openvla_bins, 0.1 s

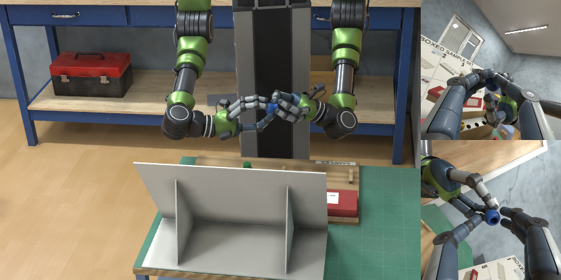R 143 -77 1802, 89 -32 -34, -46 -58 -67, 32, tips 0 -25 146, 12 24 147, -12 24 147. L 175 -91 1798, -64 0 -77, -57 -67 47, 3, tips 0 12 145, 12 -3 143, -12 -13 147. Base. Camera 1074, -7 -86 -50

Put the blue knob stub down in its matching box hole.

128 128 128 128 128 128 44 128 128 128 128 128 128 128 128 128 128 128 128 128 128 128 0 128 128 128 128 128 128 128 128 128 128 128 128
